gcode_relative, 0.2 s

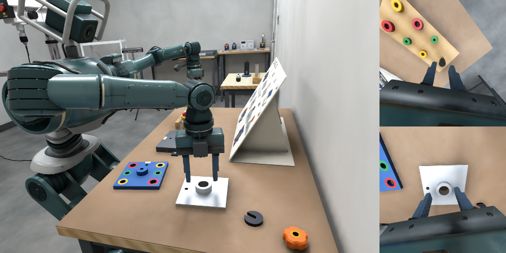R 527 -237 53, -1 0 -100, 97 26 -1, 56. L 362 375 107, 0 0 -100, -50 87 0, 30. Base. Camera 658 -741 395, -27 89 -37, 96 26 -7

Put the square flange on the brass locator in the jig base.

T1 G91 G1 X2.9 Y1.1 Z-14.3
